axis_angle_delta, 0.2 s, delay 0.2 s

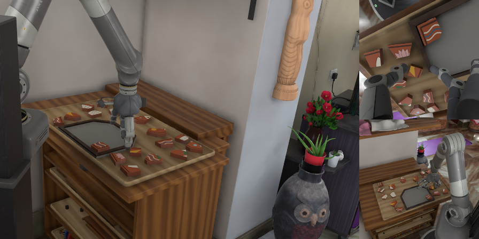R 302 -324 70, 1 -1 -100, 95 31 1, 56, tips 0 -41 176, 30 123 158, 0 39 178, -30 123 158. Base. Camera -999 -486 706, 92 -2 -38, 3 -99 10

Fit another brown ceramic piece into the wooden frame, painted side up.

position: 0.2 -3.9 -1.4; rotation: 0.08 -0.12 -0.99 13.8; gripper: 5.7; thumb: 0.0 0.0 0.0; index: 0.0 0.1 -0.1; middle: 0.0 0.0 0.0; ring: 0.0 0.1 -0.1
base: 0.0 0.0 0.0
